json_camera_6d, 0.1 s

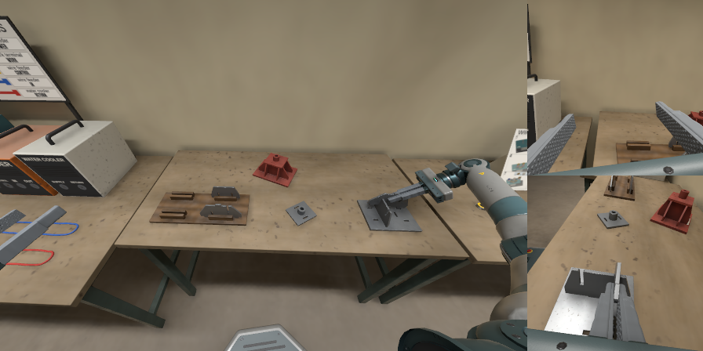R 521 93 720, -80 42 44, 4 -69 72, 5. L -524 90 402, 11 -62 77, 97 -11 -22, 128. Base. Camera 638, 0 -73 -68
{"right": {"position": [0.521, 0.093, 0.720], "rotation": [-0.602, -0.594, -0.533, 0.036, -0.688, 0.725], "gripper": 0.005}, "left": {"position": [-0.524, 0.090, 0.402], "rotation": [-0.219, -0.774, -0.595, 0.970, -0.106, -0.218], "gripper": 0.128}, "base": [0.000, 0.000, 0.000]}

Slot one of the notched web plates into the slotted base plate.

{"right": {"position": [0.517, 0.102, 0.729], "rotation": [-0.616, -0.590, -0.522, 0.035, -0.683, 0.730], "gripper": 0.000}, "left": {"position": [-0.524, 0.090, 0.402], "rotation": [-0.220, -0.774, -0.594, 0.970, -0.108, -0.219], "gripper": 0.128}, "base": [0.000, 0.000, 0.001]}
